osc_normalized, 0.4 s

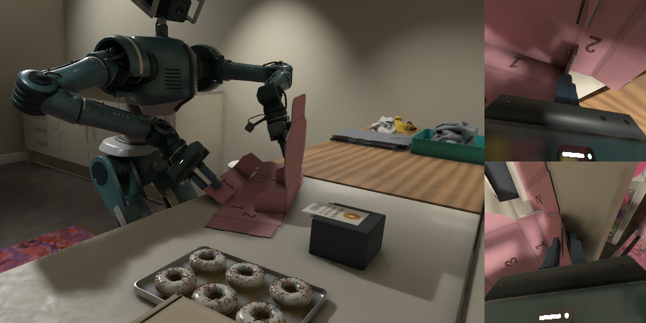R 433 -256 831, 76 19 -62, -61 -14 -78, 20. L 539 -20 875, 40 -2 -92, -23 97 -12, 0. Base. Camera 982 -1088 1157, -48 84 -24, 86 50 5

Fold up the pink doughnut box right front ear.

[0.001, 0.004, -0.004, -0.003, 0.009, -0.002, 0.87, 0.000, 0.000, 0.000, 0.000, 0.000, 0.000, 1.00, 0.000, 0.000, 0.000]
